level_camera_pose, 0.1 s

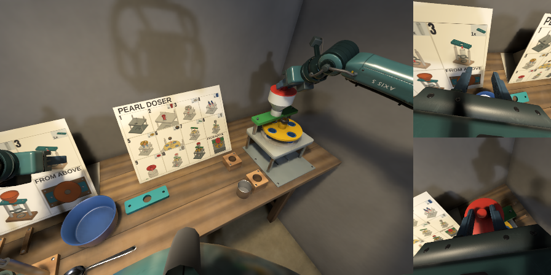R 282 266 576, -14 66 74, 98 0 18, 34. L -425 355 299, -11 71 70, 99 1 15, 44. Base. Camera 578, 0 67 74, 100 0 0
R571566394486566574598500518034 L394589325489571570599501515044 B500500500

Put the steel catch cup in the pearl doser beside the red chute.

hold
